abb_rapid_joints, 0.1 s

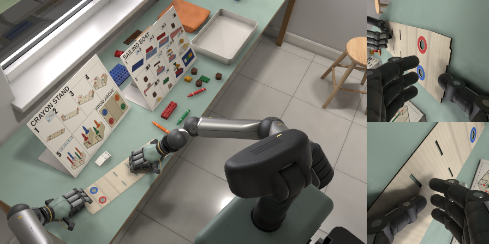R joints 40 38 -58 89 -39 -16 52, 619 -63 24, 43 58 -70, 40 57 72, 4, tips 0 -11 144, 23 11 147, 0 11 147, -23 11 147. L joints 68 31 -93 41 -54 53 14, 632 182 33, -1 -82 -58, 2 58 -82, 25, tips 0 22 145, 23 -20 146, 0 -20 146, -23 -20 146. Torso joints 716. Base. Camera -32 379 1336, 41 -45 -79, -71 -71 3
T_ROB_R: MoveAbsJ [40.0,37.6,-58.3,89.3,-38.6,-16.1,52.5], vmax, fine, tool0;
T_ROB_R: g_MoveTo 4.2;
T_ROB_R: Set_thumb [0.0,-10.9,143.6];
T_ROB_R: Set_index [23.0,10.7,146.6];
T_ROB_R: Set_middle [0.0,11.1,146.6];
T_ROB_R: Set_ring [-23.0,10.7,146.5];
T_ROB_L: MoveAbsJ [67.6,31.4,-92.9,40.5,-54.0,52.5,13.8], vmax, fine, tool0;
T_ROB_L: g_MoveTo 24.6;
T_ROB_L: Set_thumb [0.0,22.4,144.9];
T_ROB_L: Set_index [23.0,-19.9,146.3];
T_ROB_L: Set_middle [0.0,-19.9,146.3];
T_ROB_L: Set_ring [-23.0,-20.0,146.3];
Set_torso [715.6];
Set_base [0.0,0.0,0.0];

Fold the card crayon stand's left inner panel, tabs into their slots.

T_ROB_R: MoveAbsJ [39.4,37.1,-58.9,88.3,-38.5,-15.8,52.0], vmax, fine, tool0;
T_ROB_R: g_MoveTo 24.8;
T_ROB_R: Set_thumb [0.0,-31.9,150.1];
T_ROB_R: Set_index [23.0,11.1,146.5];
T_ROB_R: Set_middle [0.0,11.1,146.5];
T_ROB_R: Set_ring [-23.0,11.1,146.5];
T_ROB_L: MoveAbsJ [67.9,32.0,-92.0,41.8,-54.6,51.7,14.2], vmax, fine, tool0;
T_ROB_L: g_MoveTo 23.0;
T_ROB_L: Set_thumb [0.0,20.3,144.8];
T_ROB_L: Set_index [23.0,-20.3,146.3];
T_ROB_L: Set_middle [0.0,-20.3,146.3];
T_ROB_L: Set_ring [-23.0,-20.3,146.3];
Set_base [-0.1,-0.2,0.0];
